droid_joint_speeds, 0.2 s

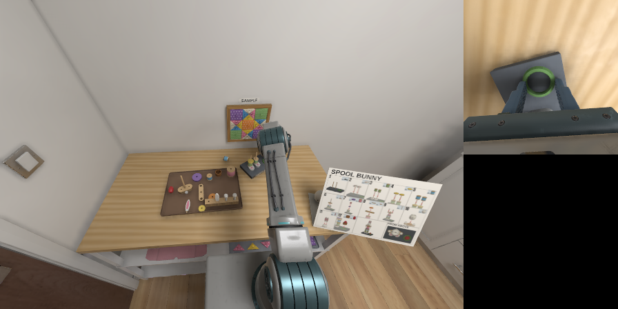R joints 2 69 -20 60 23 54 46, 719 -128 803, 2 0 -100, -93 -36 -2, 46. Torso joints 547. Base. Camera 5 146 1562, 71 -5 -70, -7 -100 0

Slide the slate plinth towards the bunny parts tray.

[-0.05, -0.11, -0.06, 0.28, 0.11, -0.12, 0.31, 0.63, 0.000, -0.001, 0.000, 0.00]
